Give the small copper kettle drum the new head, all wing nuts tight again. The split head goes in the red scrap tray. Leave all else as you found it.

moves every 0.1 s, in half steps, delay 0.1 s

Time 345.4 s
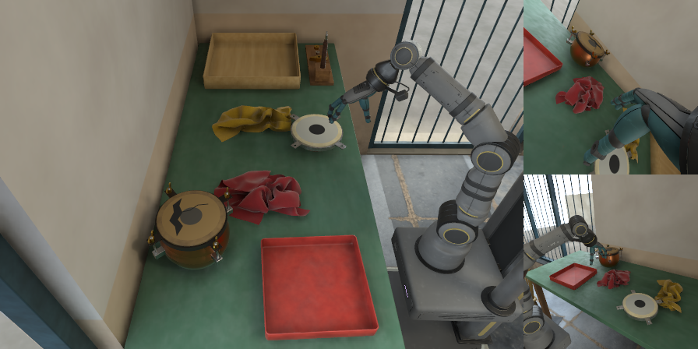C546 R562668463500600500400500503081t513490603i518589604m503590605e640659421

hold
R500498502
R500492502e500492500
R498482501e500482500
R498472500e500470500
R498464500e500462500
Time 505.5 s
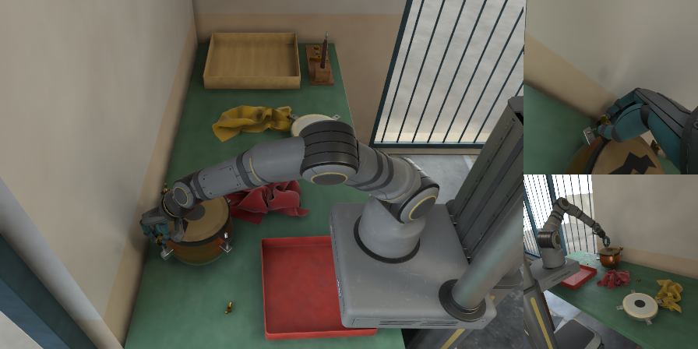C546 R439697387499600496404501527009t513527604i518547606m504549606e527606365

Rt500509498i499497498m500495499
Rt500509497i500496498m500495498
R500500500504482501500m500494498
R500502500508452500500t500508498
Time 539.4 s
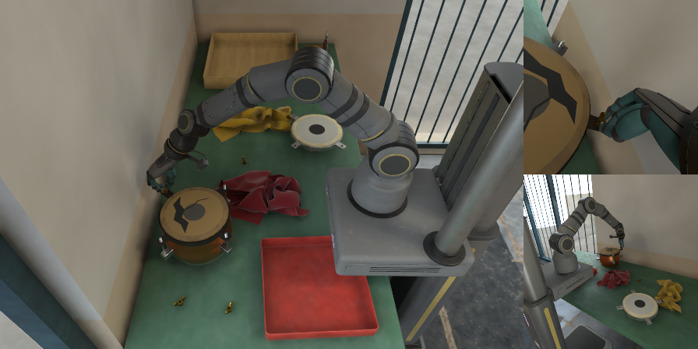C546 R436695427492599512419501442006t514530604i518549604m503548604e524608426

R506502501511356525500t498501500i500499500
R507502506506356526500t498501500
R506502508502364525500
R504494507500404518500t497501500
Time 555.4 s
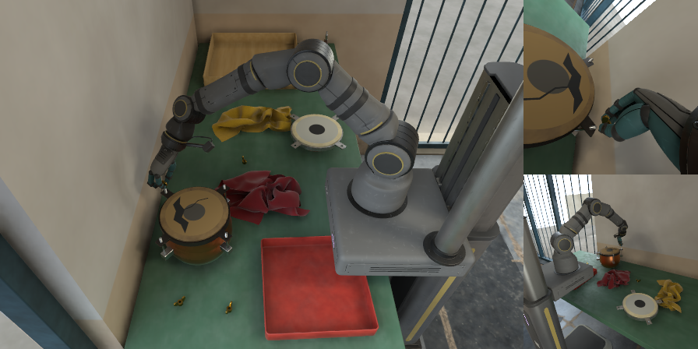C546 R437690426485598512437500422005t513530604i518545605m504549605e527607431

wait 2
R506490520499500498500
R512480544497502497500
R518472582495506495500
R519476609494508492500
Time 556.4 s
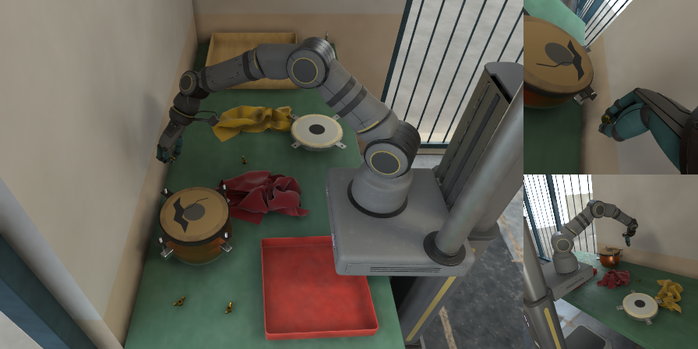C546 R440688448491599508433500426005t513530604i518545605m504549605e527612440

R521638517492510492500
R523642507492510492500t499509497i499496498m500494497
R521628507493508494500
R516612504495506495500
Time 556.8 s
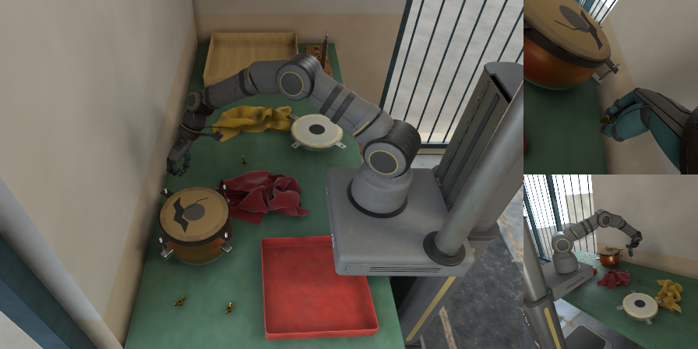C546 R444714454498600502428500431005t513530604i518545605m504549605e522628447

R510586502e486556507
R506566501
R502548500500502500500
R500536500
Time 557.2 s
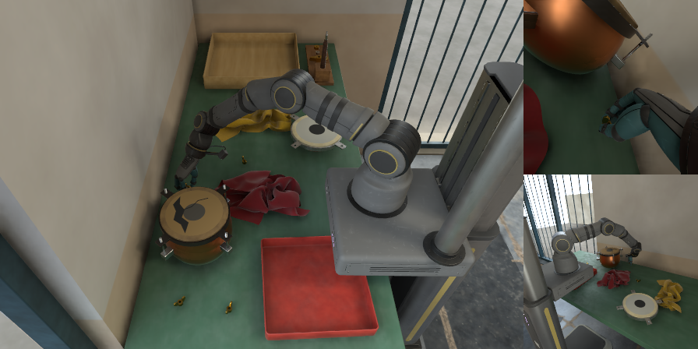C546 R445729454500600500427500432005t512530604i517545605m503549605e520637448

R500522500
R500510500
hold
Rt500508498i500498500
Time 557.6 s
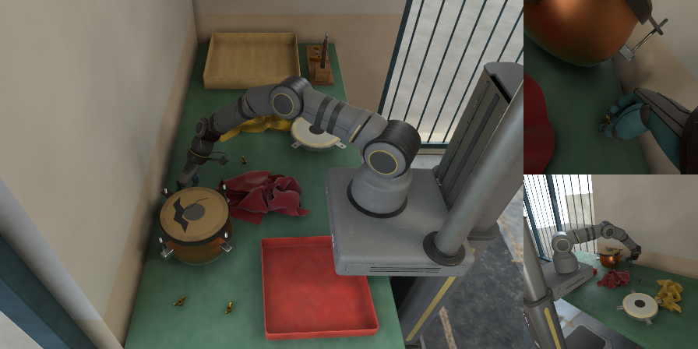C546 R445733454500600500426500433005t512530604i517545605m503549605e520639449

Rt500506498i500499500m500495498
Rt500505499m500496499
Rt500502499i500499499m500499499
Rt500499500i500500499m500501500
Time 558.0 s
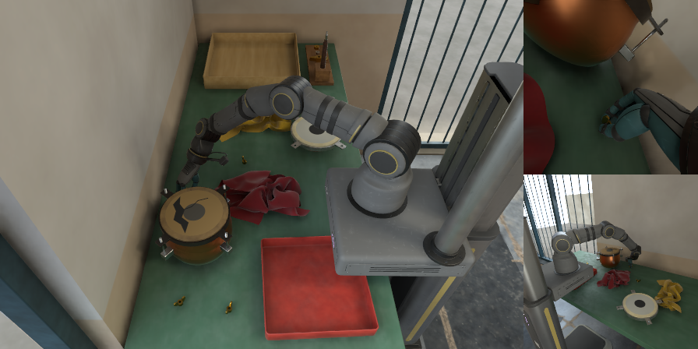C546 R445733454500600500426500433006t512529604i518546605m503549605e520639449

Rt500499500i500501500
Rt500498500i500502500m500502500
Rt500497500i500503500m500503500
Rt500494500i500507500m500505500
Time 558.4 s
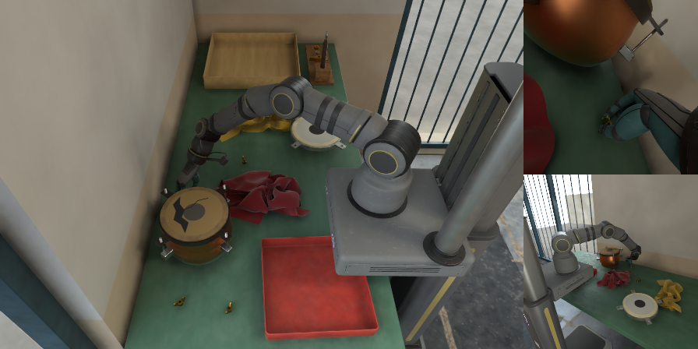C546 R445733454500600500426500433009t512528604i518547605m503551605e520639449

Rt500494500i500507500m500505500
Rt500494500
Rt501495500
hold
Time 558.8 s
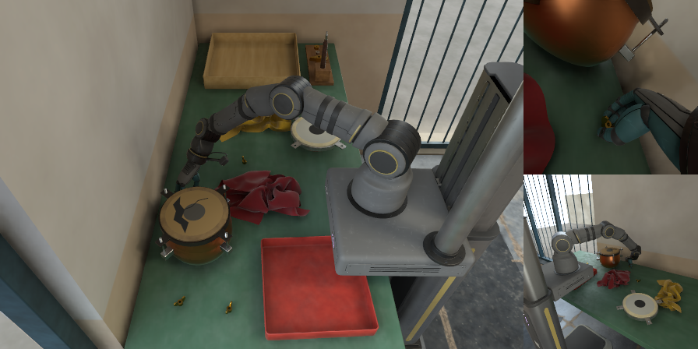C546 R445733454500600500426500433019t512523604i518554605m503555605e520639449

R500498500i500501500
R500496500t500503500
R500486500t500508499i500498500m500498500
R500476500t501512498i500495499m500497499
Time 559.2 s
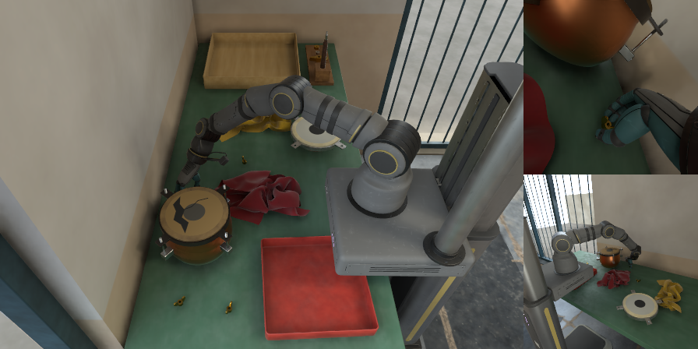C546 R445733454500600500426500433022t513521604i518555605m503556605e520639449

R500462500t500500501i500501500m501500500
R500452500500504498500i500502501m500501500
R499440504506528493500t499495501
R498432508510560484500
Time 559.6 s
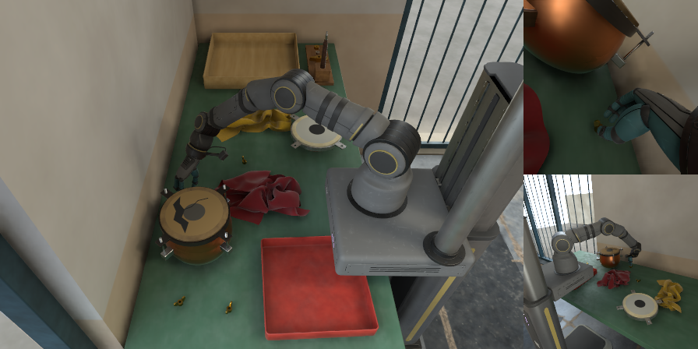C546 R445725454501600501423502436019t513524605i518555605m503555605e521632447

R497420512513594470500
R498408516513616462500
R498398518508626459500
R502400519500630457500
